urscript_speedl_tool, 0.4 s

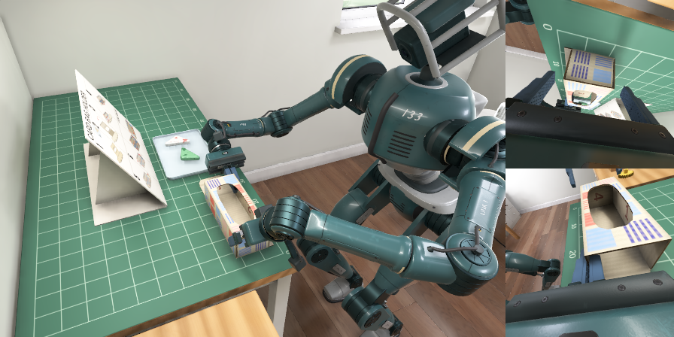R -29 664 782, 39 38 -84, -91 0 -42, 2. L 23 618 565, -26 80 54, -91 -1 -41, 110. Base. Camera 698, 2 60 80, 100 -3 0

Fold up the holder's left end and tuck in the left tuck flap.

speedl(in_tool([0.000, 0.000, 0.000, 0.00, 0.00, 0.00]), a=5) # right
rq_move(254) # right
speedl(in_tool([-0.002, -0.002, 0.104, 0.02, -0.03, -0.01]), a=5) # left
rq_move(0) # left
set_base([0.000, 0.000, 0.000])
